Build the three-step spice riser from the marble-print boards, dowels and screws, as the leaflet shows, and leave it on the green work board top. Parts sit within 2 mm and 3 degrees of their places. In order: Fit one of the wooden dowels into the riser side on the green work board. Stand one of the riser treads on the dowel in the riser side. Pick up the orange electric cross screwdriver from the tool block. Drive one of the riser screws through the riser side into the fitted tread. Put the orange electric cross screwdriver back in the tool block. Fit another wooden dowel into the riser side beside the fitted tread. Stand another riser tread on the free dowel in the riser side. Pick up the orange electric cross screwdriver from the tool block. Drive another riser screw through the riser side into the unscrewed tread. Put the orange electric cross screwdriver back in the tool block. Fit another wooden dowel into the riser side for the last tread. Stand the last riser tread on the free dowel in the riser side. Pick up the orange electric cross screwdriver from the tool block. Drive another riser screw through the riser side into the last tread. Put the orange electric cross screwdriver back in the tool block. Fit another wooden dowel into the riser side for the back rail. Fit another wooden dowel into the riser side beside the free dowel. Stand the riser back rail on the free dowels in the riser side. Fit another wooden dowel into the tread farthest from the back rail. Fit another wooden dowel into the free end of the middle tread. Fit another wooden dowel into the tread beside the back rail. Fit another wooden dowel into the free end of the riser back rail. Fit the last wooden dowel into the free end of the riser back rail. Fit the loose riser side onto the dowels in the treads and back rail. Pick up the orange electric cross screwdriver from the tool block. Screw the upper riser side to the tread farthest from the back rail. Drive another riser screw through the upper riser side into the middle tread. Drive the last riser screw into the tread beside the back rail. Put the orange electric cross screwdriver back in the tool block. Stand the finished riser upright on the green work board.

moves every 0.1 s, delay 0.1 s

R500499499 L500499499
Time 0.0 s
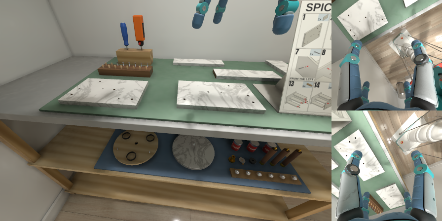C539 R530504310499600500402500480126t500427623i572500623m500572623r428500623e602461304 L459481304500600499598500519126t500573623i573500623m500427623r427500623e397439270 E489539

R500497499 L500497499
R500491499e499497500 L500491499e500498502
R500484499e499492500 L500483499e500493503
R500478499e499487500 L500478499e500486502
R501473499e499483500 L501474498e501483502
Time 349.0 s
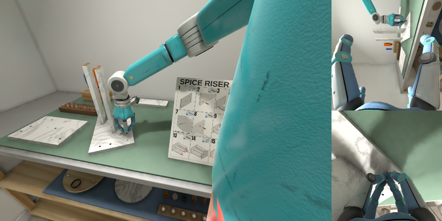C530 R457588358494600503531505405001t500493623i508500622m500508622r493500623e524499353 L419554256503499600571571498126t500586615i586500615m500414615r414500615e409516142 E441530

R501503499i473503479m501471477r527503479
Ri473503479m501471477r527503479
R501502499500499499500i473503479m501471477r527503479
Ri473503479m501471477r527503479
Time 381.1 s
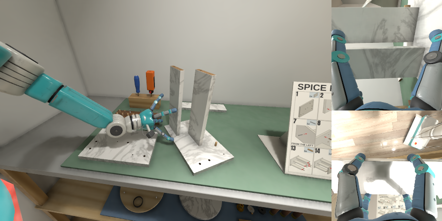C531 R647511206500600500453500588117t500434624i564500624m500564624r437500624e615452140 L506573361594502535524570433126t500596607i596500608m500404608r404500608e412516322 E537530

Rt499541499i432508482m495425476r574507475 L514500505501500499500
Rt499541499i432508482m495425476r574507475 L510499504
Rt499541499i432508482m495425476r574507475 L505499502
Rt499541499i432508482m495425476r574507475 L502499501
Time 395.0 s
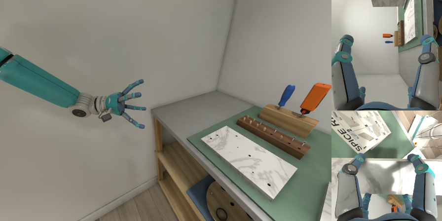C531 R648510235500600500436500577117t500434624i564500624m500564624r437500624e630451164 L474554350599500514510570430126t500586615i586500615m500414615r414500615e390496310 E525531

R499498499t499539500i432510483m495425476r574509475 L498498498 E346510
Rt499539500i432510483m495425476r574509475 E338511
Rt499539500i432510483m495425476r574509475 E338511
Rt499539500i432510483m495425476r574509475 E346511
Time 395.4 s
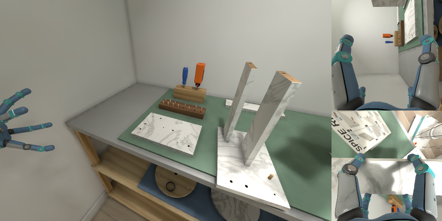C534 R615509322500600500403500524117t500434624i564500624m500564624r437500624e642450254 L406553311572500570549570449126t500586615i586500615m500414615r414500615e362495230 E489534

Rt499539500i432510483m495425476r574509475 E363510
Rt499539500i432510483m495425476r574509475 E385508
Rt499539500i432510483m495425476r574509475 E414506
Rt499539500i432510483m494425476r574509475 E447503
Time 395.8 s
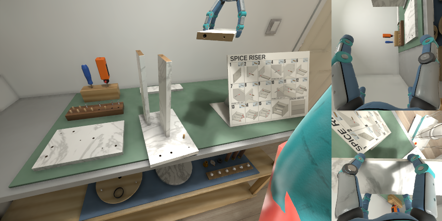C536 R539508371500600500407500464117t500434624i564500624m500564624r437500624e600449332 L375552242518500598570570487126t500586615i586500615m500414615r414500615e387494150 E453536

Rt499539500i432510483m494425476r574509475
Rt499539500i432510483m494425476r574509475
Rt499538500i432510483m494425476r574509475
Rt499538500i432510483m494425476r574509475
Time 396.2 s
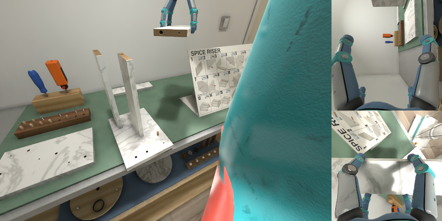C537 R512508376500600500415500447117t500434624i564500624m500564624r437500624e580449349 L375552219500500600571570500126t500586615i586500615m500414615r414500615e403494131 E443537

Rt499538500i432510483m494425476r574509475
Rt499538500i432510483m494425476r574509475
Rt499538500i432510483m494425476r574509475
R499498494499501501500t499538500i432510483m494425476r574509475
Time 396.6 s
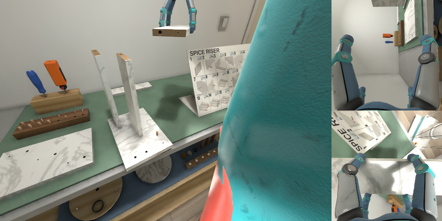C537 R512508376500600500415500447117t500434624i564500624m500564624r437500624e580449349 L375552218499500600571570500126t500586615i586500615m500414615r414500615e403494130 E443537

R497498487498502503500t499538500i432510483m494425476r574509475
R494497475495505508500t499538500i432510483m494425476r574509475
R491497465491507513500t499538500i432510483m494425476r574509475
R491498460488509516500t499538500i432510483m494425476r574509475
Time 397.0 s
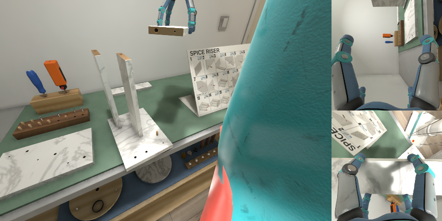C537 R510508370494600497413493450117t500434624i564500624m500564624r437500624e582448347 L375552218499500600571570500126t500586615i586500615m500414615r414500615e403494130 E443537

R490499458485511518500t499538500i432511483m494425476r574509475
R491499462483512519500t499538500i432511483m494425476r574509475
R492499466482512520500t499538500i432511483m494425476r574509475
R494499472482511519500t499538500i432511483m494425476r574509475
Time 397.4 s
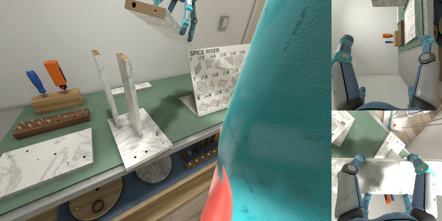C537 R505508353467592479413462469117t500434624i564500624m500564624r437500624e589441340 L375552218499500600571570500126t500586615i586500615m500414615r414500615e403494130 E443537

R495499476481510518500t499538500i432511483m494425476r574509475
R495500477479510518500t499538500i432511483m494425476r574509475
R495501476477510518500t499538500i432511483m494425476r574509475
R495508478478508517500t499538500i432511483m494425476r574509475
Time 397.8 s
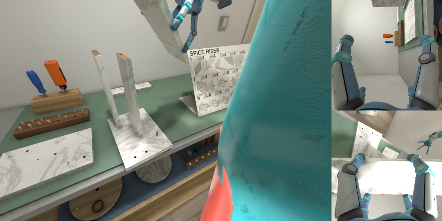C537 R501508341440571463425434498117t500434624i564500624m500564624r437500624e594438335 L375552218499500600571570500126t500586615i586500615m500414615r414500615e403494130 E443537

R496517481479507515500t499538500i432511483m494425476r574509475
R497531485480505513500t499538500i432511483m494425476r574509475
R498545490482504512500t499538500i432511483m494425476r574509475
R498554493483503512500t499538500i432511483m494425476r574509475
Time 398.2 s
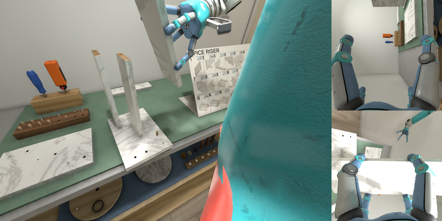C537 R499515332422541452442423528117t500434624i564500624m500564624r437500624e592445340 L375552218499500600571570500126t500586615i586500615m500414615r414500615e403494130 E443537

R499557493483503511500t499538500i432511483m494425476r574509475
R499555493484502511500t499538500i432511483m494425476r574509475
R499550494486501510500t499538500i432511483m494425476r574509475e464558518
R499538495489501507500t499538500i432511483m494425476r574509475
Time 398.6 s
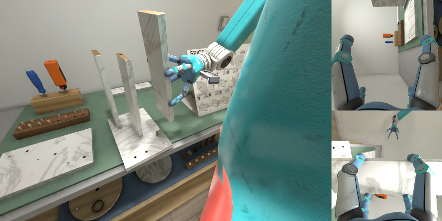C537 R498539329415514449457425551117t500434624i564500624m500564624r437500624e577466353 L375552218499500600571570500126t500586615i586500615m500414615r414500615e403494130 E443537

R499523496493501504500t499538500i432511483m494425476r574509475
R500511497497500502500t499538500i432511483m494425476r574509475
R501502498499500501500t499538500i432511483m494425476r574509475
Rt499538500i432511483m494425476r574509475
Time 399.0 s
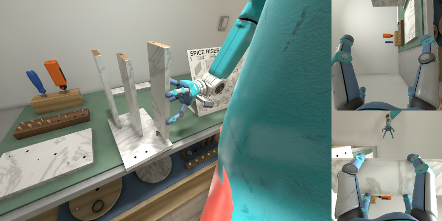C537 R498551328414501449463429560117t500434624i564500624m500564624r437500624e568481356 L375552218499500600571570500126t500586615i586500615m500414615r414500615e403494130 E443537

Rt499538500i432511483m494425476r574509475
R500498500t499538500i432511483m494425476r574509475
Rt499538500i432511483m494425476r574509475
Rt499538500i432511483m494425476r574509475
Rt499538500i432511483m494425476r574509475
Rt499538500i432511483m494425476r574509475
R499500498500499501500t499538500i432511483m494425476r574509475
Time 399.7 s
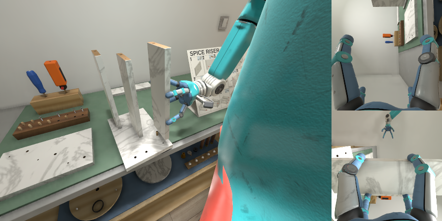C537 R497551328414501449463429560117t500434624i564500624m500564624r437500624e568482356 L375552218499500600571570500126t500586615i586500615m500414615r414500615e403494130 E443537

R498502497t499538500i432511483m494425476r574509475
R498505497500499501500t499538500i432511483m494425476r574509475
R498507497499499501500t499538500i432511483m494425476r574509475
R499507497t499538500i432511483m494425476r574509475
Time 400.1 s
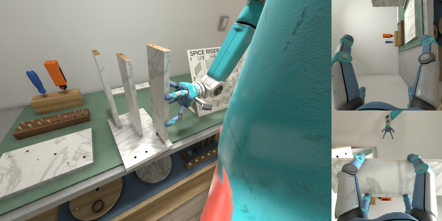C537 R497552327415500448464428559117t500434624i564500624m500564624r437500624e567484356 L375552218499500600571570500126t500586615i586500615m500414615r414500615e403494130 E443537

R500507499t499538500i432511483m494425476r574509475
R500507500t499538500i432511483m494425476r574509475
R501507500t499538500i432511483m494425476r573509475
R500509500t499538500i432511483m494425476r573509475
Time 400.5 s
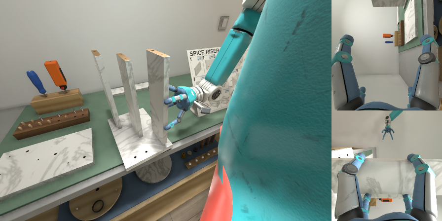C537 R496555327415498447464428560117t500434624i564500624m500564624r437500624e565487356 L375552218499500600571570500126t500586615i586500615m500414615r414500615e403494131 E443537

R500509501t500552495i427500479m500427479r571500478
hold
hold
hold
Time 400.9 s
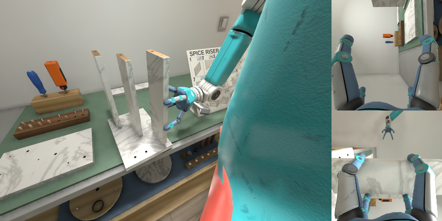C537 R496555327415498447464428560116t500434624i564500624m500564624r437500624e565487356 L375552219499500600571570500126t500586615i586500615m500414615r414500615e403494131 E443537

R501511501
R501513501
R501515501
R500516502500500498500
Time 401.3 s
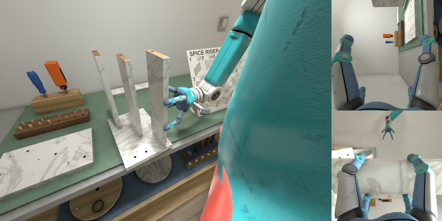C537 R496556327415498447465428560116t500435624i564500624m500564624r437500624e565488356 L375552219499500600571570500126t500586615i586500615m500414615r414500615e403494131 E443537

R500516502
hold
hold
R501510503
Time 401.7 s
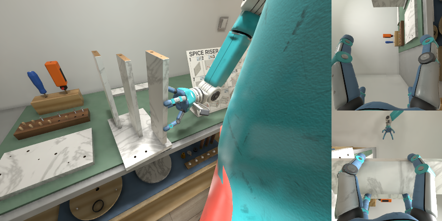C537 R496556327415498447465427559116t500434624i564500624m500564624r438500624e565488357 L375552219499500600571571500126t500586615i586500615m500414615r414500615e403494131 E443537

R501505503
R500500502
R500496501
R501496501
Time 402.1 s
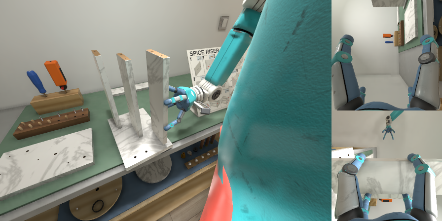C537 R496555326415499447464428559116t500434624i564500624m500563624r437500624e566487356 L375552218499500600571570500126t500586615i586500615m500414615r414500615e403494131 E443537

R501496500
hold
hold
R500493500
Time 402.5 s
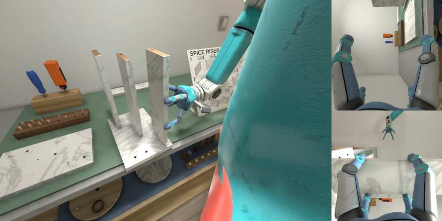C537 R496554326415499447463429560116t500434624i564500624m500563624r437500624e566486356 L375552218499500600571570500126t500586615i586500615m500414615r414500615e403494130 E443537

R500488500
R501486500
R501487499
R501491499499499501500
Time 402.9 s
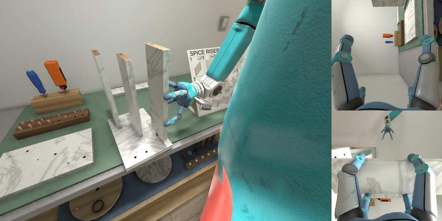C537 R496551326415499447463428560116t500434624i564500624m500563624r437500624e568483356 L375552218499500600571570500126t500586615i586500615m500414615r414500615e403494130 E443537

hold
R500498500500500500500
hold
hold
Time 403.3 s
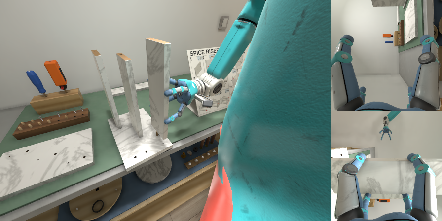C537 R496549326415499447463429560116t500434624i564500624m500563624r437500624e568481356 L375552218499500600571570500126t500586615i586500615m500414615r414500615e403494130 E443537

hold
R501502500500501500500
R501505500500502499500
R501509499
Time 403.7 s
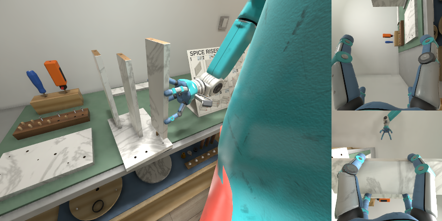C537 R496549326415499447464429560116t500434624i564500624m500563624r437500624e568482356 L375552218499500600571570500126t500586615i586500615m500414615r414500615e403494130 E443537

R501511499500502499500e495509500
R501509500e495508500
R501507500e496506500
R501506500
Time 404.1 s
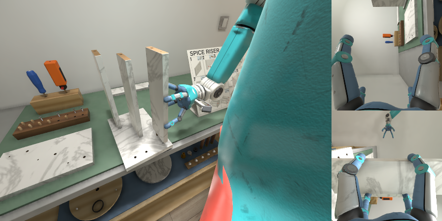C537 R496554326414500449464429561116t500434624i564500624m500563624r437500624e567485356 L375552218499500600571570500126t500586615i586500615m500414615r414500615e403494130 E443537

R500505499
R500504499
R501503500
hold
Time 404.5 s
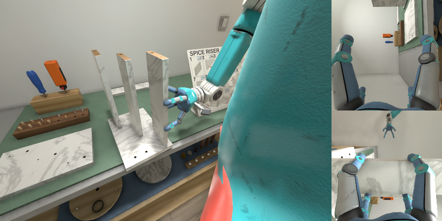C537 R496556327414500449464429561116t500434624i564500624m500563624r437500624e566487356 L375551218499500600571570500126t500586615i586500615m500414615r414500615e403494130 E443537

hold
R500505500
R500507499501500499500
R501508500
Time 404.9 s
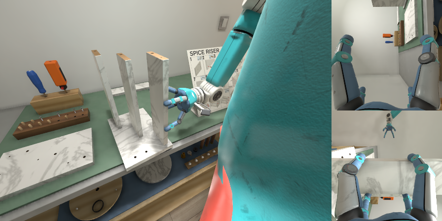C537 R496557327414499449465429561116t500434624i564500624m500563624r437500624e566488356 L375552218499500600571570500126t500586615i586500615m500414615r414500615e403494131 E443537

R501510500
R501511500
R501512500
hold
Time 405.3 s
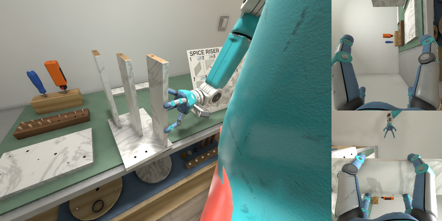C537 R496558327414499449465429561116t500434624i564500624m500563624r437500624e565489356 L375552218499500600571570500126t500586615i586500615m500414615r414500615e403494131 E443537

hold
hold
R501513500
R501516500
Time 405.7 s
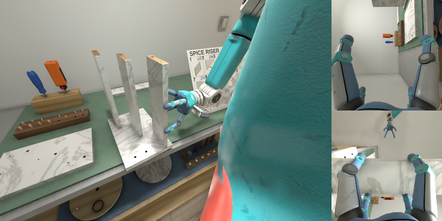C537 R496559327414499450465429561116t500434624i564500624m500564624r438500624e565490356 L375552218499500600571570500126t500586615i586500615m500414615r414500615e403494131 E443537

R501515500
hold
hold
R501514500
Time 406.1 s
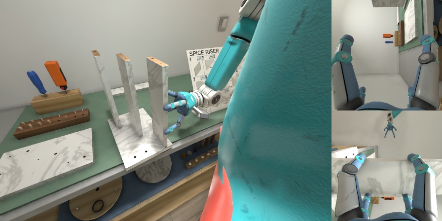C537 R496560327414499450465429561116t500434624i564500624m500564624r438500624e564491356 L375552219499500600571570500126t500586615i586500615m500414615r414500615e403494131 E443537

R501516500
hold
hold
hold
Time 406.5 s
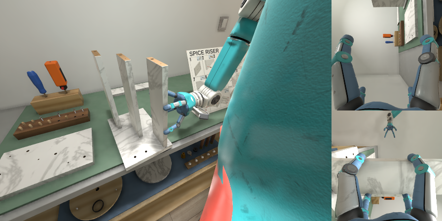C537 R496560327414499450465429561116t500434624i564500624m500564624r438500624e564491356 L375552219499500600571571500126t500586615i586500615m500414615r414500615e403494131 E443537

R501506499
R501498499t500540500i441500491m500442491r557500490
R501497499t500514503i479500503m500479503r521500502
Rt500499500i501500500m500501500r499500500
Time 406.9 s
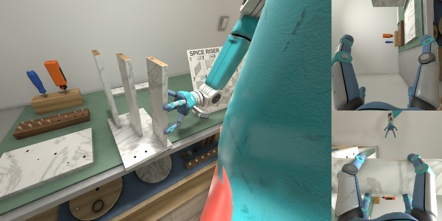C537 R496559327414500450464430561116t500434624i564500624m500563624r437500624e565490355 L375552218499500600571570500126t500586615i586500615m500414615r414500615e403494130 E443537

Rt500498500i502500500m500502500r498500500
Rt500498500i502500500m500503500r497500500
Rt500497500i503500501m500503501r497500501
Rt500489496i512500496m500512496r488500497
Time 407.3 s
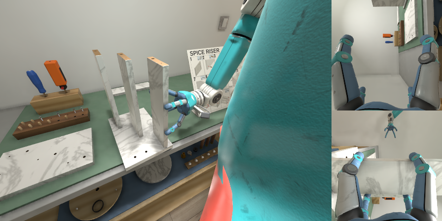C537 R496559326414500450464429561124t500430623i568500623m500568623r433500623e565490355 L375551218499500600571570500126t500586615i586500615m500414615r414500615e403494130 E443537

Rt500481489i522500488m500522488r478500490
Rt500484490i516500490m500517490r484500491
Rt500493494i508500494m500509494
Rt500500499i501500499
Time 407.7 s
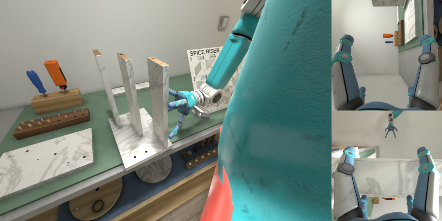C537 R496559326414501449464429561126t500414615i585500616m500585616r416500617e565489355 L375551218499500600571570500126t500586615i586500615m500414615r414500615e403494130 E443537

Rt500502501m500499500r499500499
hold
hold
hold
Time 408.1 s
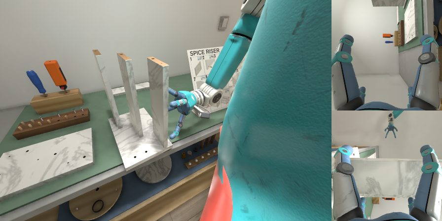C537 R496559326414501449464429561126t500414614i586500615m500586615r414500615e565489355 L375552218499500600571570500126t500586615i586500615m500414615r414500615e403494130 E443537

hold
R501499500
R505498503
R511497506
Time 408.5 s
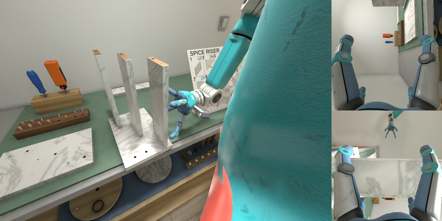C537 R496559326414501449464429561126t500414615i586500615m500586615r414500615e565489355 L375552218499500600571570500126t500586615i586500615m500414615r414500615e403494130 E443537

R518497510
R523495513
R525490517
R521484519
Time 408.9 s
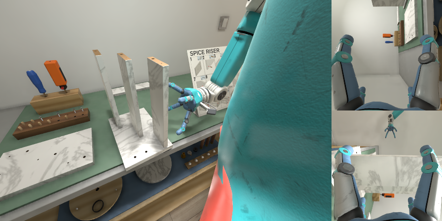C537 R503558331414501449464429560126t500414615i586500615m500586615r414500615e569487355 L375552218499500600571570500126t500586615i586500615m500414615r414500615e403494130 E443537

R508473521e505478502
R495463521
R484456520
R480451520
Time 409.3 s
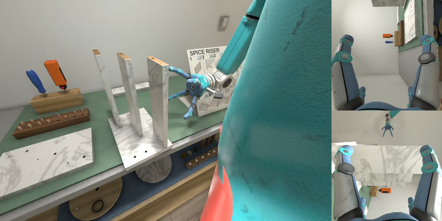C537 R507547340414501449464429560126t500414615i586500615m500586615r414500615e572477355 L375551218499500600571570500126t500586615i586500615m500414615r414500615e403494130 E443537

R479450520
R479453519
R478451520499500501500
R478449521
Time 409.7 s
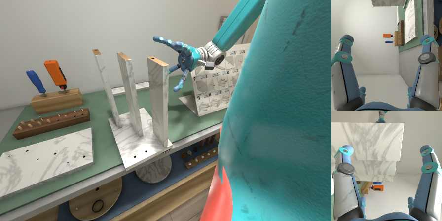C537 R498527348414501449463429560126t500414615i586500615m500586615r414500615e576464354 L375551218499500600571570500126t500586615i586500615m500414615r414500615e403494130 E443537

R477448521
R478448521
R478448521
R478450520
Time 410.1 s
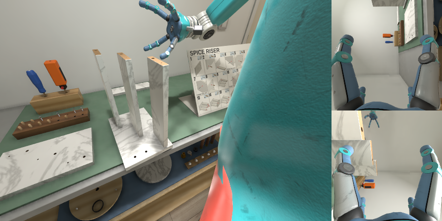C537 R488505358414501449463429560126t500414615i586500615m500586615r414500615e578456352 L375551218499500600571570500126t500586615i586500615m500414615r414500615e403494130 E443537

R481455518
R484461516499501501500
R489472511e493494502
R493481507
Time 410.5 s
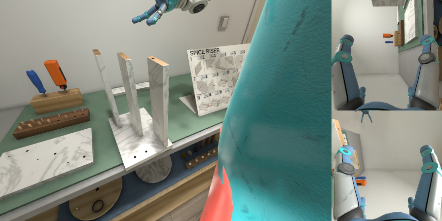C537 R480487366414501449463429561126t500414615i586500615m500586615r414500615e576453352 L375551218499500600571570500126t500586615i586500615m500414615r414500615e403494130 E443537

R496490503
hold
hold
hold
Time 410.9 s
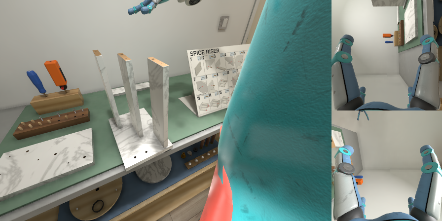C537 R477482368414500449464429561126t500414615i586500615m500586615r414500615e575452352 L375552218499500600571570500126t500586615i586500615m500414615r414500615e403494130 E443537

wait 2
R502499499
hold
R501499499
hold
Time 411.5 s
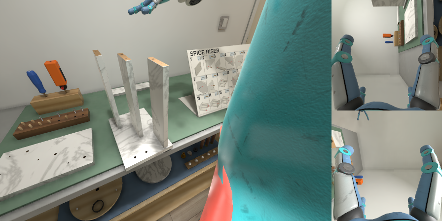C537 R478482368414500449464429561126t500414615i586500615m500586615r414500615e575452352 L375552218499500600571570500126t500586615i586500615m500414615r414500615e403494130 E443537

hold
B500500502
B501500509
B503500520
R500499499 B505500532
